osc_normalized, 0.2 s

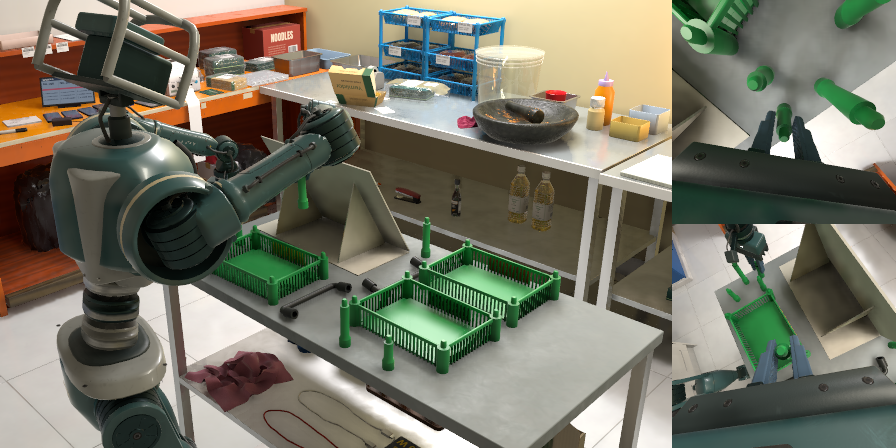R 472 194 1123, 3 57 -82, 100 -2 2, 18. L 416 529 897, 0 0 -100, -78 63 0, 25. Base. Camera -270 -1314 1726, 44 80 -40, 87 -49 -1

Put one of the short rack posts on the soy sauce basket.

[0.000, 0.000, 0.000, 0.000, 0.000, 0.000, 0.99, 0.000, 0.000, 0.000, 0.000, 0.000, 0.000, 1.00, 0.000, 0.000, 0.000]
